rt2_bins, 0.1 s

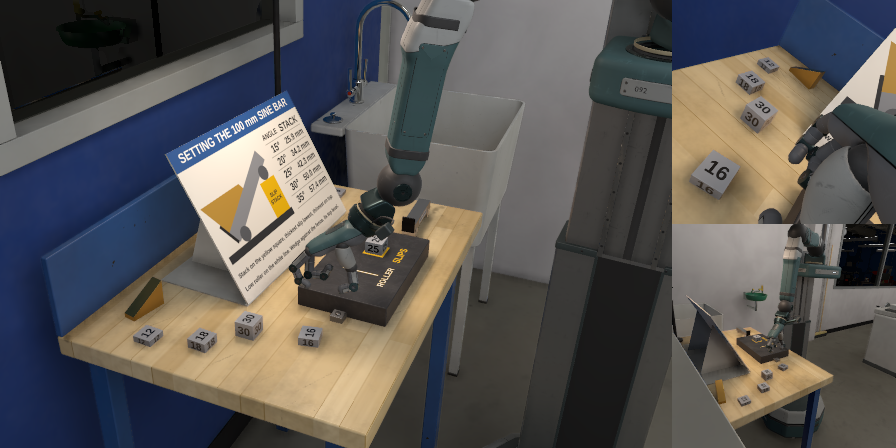R 382 -449 925, 22 6 -97, 28 -96 1, 31, tips 16 15 107, 16 79 107, 6 44 74. Base. Camera 1271 42 1596, -78 -41 -46, -47 88 2

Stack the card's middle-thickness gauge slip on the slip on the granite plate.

0 138 128 128 128 126 128 174 128 128 128 128 128 128 128 128 128 128 128 128
